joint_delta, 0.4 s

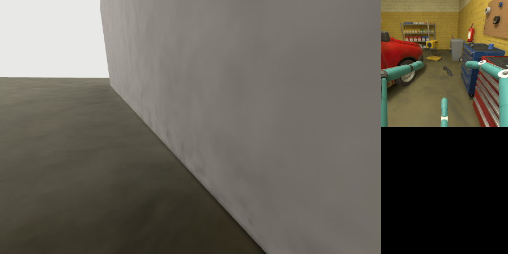R joints 134 17 -112 137 37 -100 -116, 606 53 1183, 98 -1 -17, -9 -86 -49, 103, tips 0 -58 199, 50 29 200, -50 29 199. Torso joints 252. Base. Camera 291 -1374 898, -45 -83 -32, -88 47 2

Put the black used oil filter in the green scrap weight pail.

R500500500501500499501500 B558500477
